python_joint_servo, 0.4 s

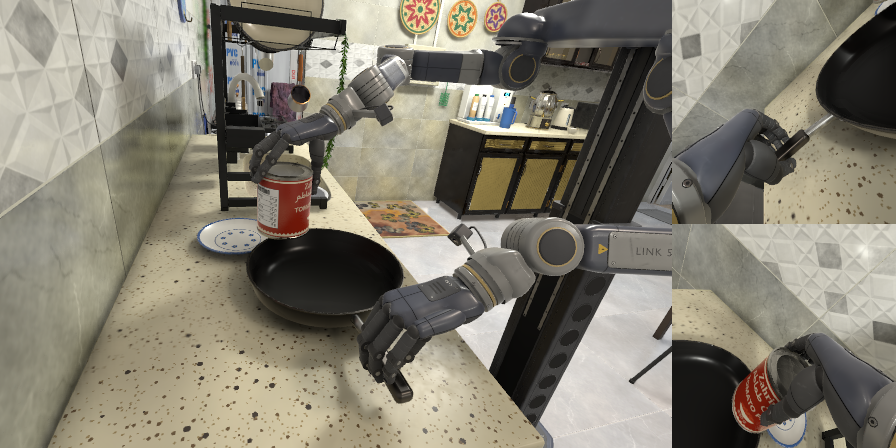R joints 11 85 -98 68 40 -46 65, 681 32 182, 29 8 -95, 92 26 30, 96, tips 16 -12 123, 21 104 125, 4 99 126, -12 98 122, -28 98 106. L joints 74 49 -92 88 24 -37 25, 584 337 50, 30 7 -95, -95 4 -30, 20, tips 16 -29 124, 21 -64 125, 4 -63 124, -12 -62 122, -28 -62 109. Torso joints 734. Camera 751 631 389, -25 -87 -43, -97 23 9
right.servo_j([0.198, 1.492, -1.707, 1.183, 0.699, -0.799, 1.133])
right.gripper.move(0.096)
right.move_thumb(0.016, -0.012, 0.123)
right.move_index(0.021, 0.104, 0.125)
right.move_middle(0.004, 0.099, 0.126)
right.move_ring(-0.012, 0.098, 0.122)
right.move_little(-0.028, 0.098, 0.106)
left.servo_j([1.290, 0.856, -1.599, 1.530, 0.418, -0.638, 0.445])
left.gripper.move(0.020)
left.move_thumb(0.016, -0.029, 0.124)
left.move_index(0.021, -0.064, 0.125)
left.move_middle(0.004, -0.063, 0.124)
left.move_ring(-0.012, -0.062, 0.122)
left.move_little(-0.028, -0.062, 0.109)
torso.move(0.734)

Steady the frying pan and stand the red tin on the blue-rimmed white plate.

right.servo_j([0.230, 1.473, -1.711, 0.975, 0.774, -0.691, 1.021])
right.gripper.move(0.084)
right.move_thumb(0.012, 0.017, 0.126)
right.move_index(0.021, 0.089, 0.128)
right.move_middle(0.004, 0.088, 0.125)
right.move_ring(-0.011, 0.093, 0.122)
left.servo_j([1.296, 0.852, -1.601, 1.534, 0.413, -0.634, 0.444])
left.gripper.move(0.005)
left.move_thumb(0.017, -0.051, 0.116)
left.move_index(0.021, -0.049, 0.120)
left.move_middle(0.004, -0.059, 0.123)
left.move_ring(-0.012, -0.057, 0.120)
left.move_little(-0.027, -0.062, 0.109)
